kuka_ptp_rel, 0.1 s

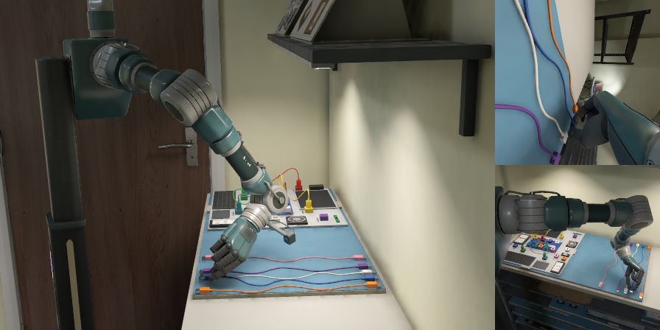R joints 65 75 -120 80 77 -92 108, 177 -542 38, -70 27 -66, -36 -93 0, 2, tips 15 35 124, 17 60 126, 7 44 64, -10 41 57, -22 41 52. Torso joints 855. Camera -222 -1780 593, 36 91 -23, 93 -37 -3

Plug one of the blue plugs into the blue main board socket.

PTP_REL {A1 2.09, A2 0.47, A3 1.40, A4 2.39, A5 0.06, A6 -3.74, A7 0.93}
GRIP(0.0)
SET_thumb({thumb_x 0.0, thumb_y -2.0, thumb_z 1.0})
SET_index({index_x -0.1, index_y 1.9, index_z 1.1})
